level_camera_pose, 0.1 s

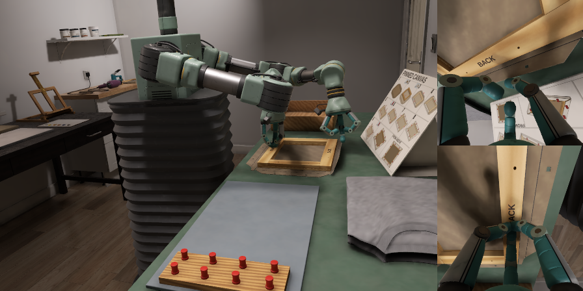R 178 409 1296, 1 100 0, -62 0 78, 0, tips 0 -4 145, 6 4 145, -3 5 145. L 411 387 1222, 7 95 -30, 37 26 89, 12, tips 0 -3 145, 17 -10 108, -17 -10 108. Base. Camera 441, -2 29 96, 100 8 0
R544602574501600500438500578000t500500500i500500500m500500500 L603597556507595470537526589012t500500500i500500500m500500500 B500500500

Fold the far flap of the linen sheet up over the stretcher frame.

R544606574500600500438500578057t500534472i460477457m539474455 L599597557505595470537526589013t500508505
